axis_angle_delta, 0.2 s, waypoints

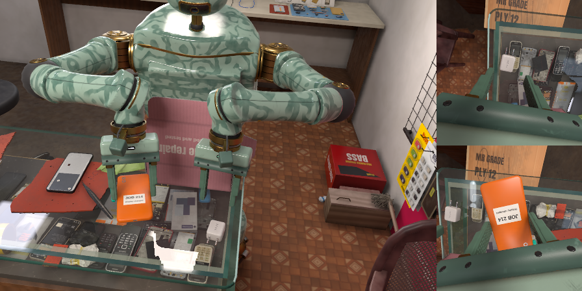R 635 -78 123, 25 6 -97, 27 -96 1, 68. L 612 99 107, 20 -4 -98, -20 -98 0, 56. Base. Camera 1199 102 661, -81 -1 -58, -6 100 6

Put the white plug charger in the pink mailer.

right position: 0.0 0.0 0.0; rotation: 0.01 -0.14 -0.99 0.1; gripper: 5.8
left position: 0.3 0.1 -2.0
base: 0.0 0.0 0.0
